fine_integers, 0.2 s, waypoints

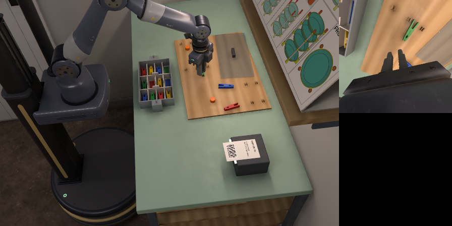R 590 0 919, 1 1 -100, 66 75 1, 17. Base. Camera 458 -1029 1922, -1 63 -77, 99 -8 -8
58967,6,91937,11132,29342,147,1700,0,0,0

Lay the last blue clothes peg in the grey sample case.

62929,-1397,91893,8800,30136,133,1700,0,-20,-1
